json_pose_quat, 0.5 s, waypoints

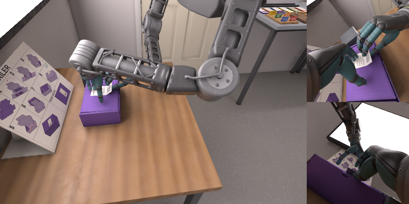R 459 134 825, 90 13 -41, 41 6 91, 18, tips 15 29 125, 21 62 125, 4 62 125, -12 62 121. L 511 159 816, 1 9 -100, -5 100 8, 76, tips 15 -2 124, 21 -96 125, 5 -89 124, -13 -92 121. Base. Camera 501 725 1275, -26 -67 -69, -94 34 2
{"right": {"position": [0.459, 0.134, 0.825], "rotation": [0.356, 0.551, 0.635, 0.408], "gripper": 0.018, "thumb": [0.015, 0.029, 0.125], "index": [0.021, 0.062, 0.125], "middle": [0.004, 0.062, 0.125], "ring": [-0.012, 0.062, 0.121]}, "left": {"position": [0.511, 0.159, 0.816], "rotation": [0.008, -0.025, 0.999, 0.043], "gripper": 0.076, "thumb": [0.015, -0.002, 0.124], "index": [0.021, -0.096, 0.125], "middle": [0.005, -0.089, 0.124], "ring": [-0.013, -0.092, 0.121]}, "base": [0.000, 0.000, 0.000]}

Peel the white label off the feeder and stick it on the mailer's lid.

{"right": {"position": [0.407, 0.076, 0.858], "rotation": [0.314, 0.502, 0.687, 0.422], "gripper": 0.014, "thumb": [0.015, 0.033, 0.123]}, "left": {"position": [0.512, 0.158, 0.815], "rotation": [-0.050, -0.096, 0.993, 0.057], "index": [0.020, -0.091, 0.125], "middle": [0.002, -0.095, 0.127]}, "base": [-0.001, 0.000, 0.000]}
